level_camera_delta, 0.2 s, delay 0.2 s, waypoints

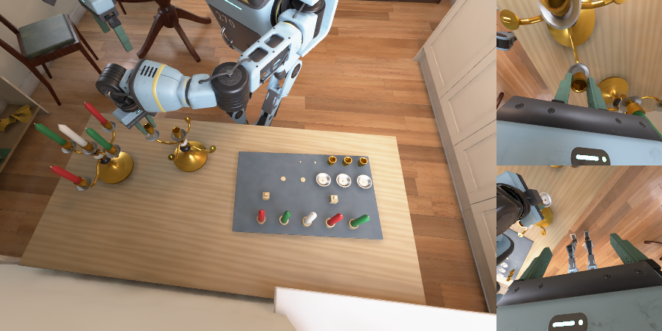R -392 433 613, 0 100 0, -72 0 69, 110. L -363 657 452, 1 100 -1, -61 -1 -79, 28. Base. Camera 837, -2 91 42, 100 3 0

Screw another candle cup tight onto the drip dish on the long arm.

R500500500500500500500 L493520505500501499491 B500500500
